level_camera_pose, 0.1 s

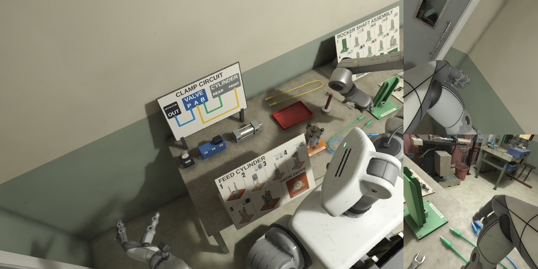R 591 1024 780, 20 94 27, 77 2 -64, 73, tips 9 -10 133, 17 111 135, 6 47 80, -11 44 72. L -338 758 211, -22 32 92, 97 0 23, 104, tips 9 10 133, 25 -112 135, 6 -113 135, -11 -113 131. Base. Camera 1990, -14 82 56, 99 17 0
R648756445520594527577502436073t500500500i500500500m500500500r500500500 L415689303478532592597500523104t500500500i500500500m500500500r500500500 B500500500

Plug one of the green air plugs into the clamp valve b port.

R655756443528592528570500429073i500502500 L415690303
